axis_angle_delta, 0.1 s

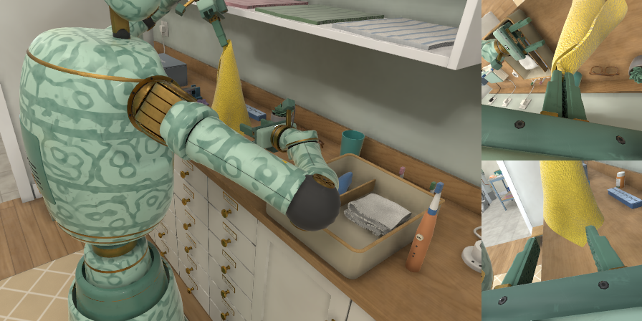R 401 -105 171, 7 99 -14, 100 -7 0, 60. L 424 88 360, 12 -53 -84, 70 65 -31, 3. Base. Camera -200 -855 600, 52 70 -49, 81 -58 3

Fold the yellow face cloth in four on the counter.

right position: 0.0 0.0 0.0
left position: -0.1 0.0 -0.2; rotation: 0.28 0.51 0.82 9.0; gripper: 0.3
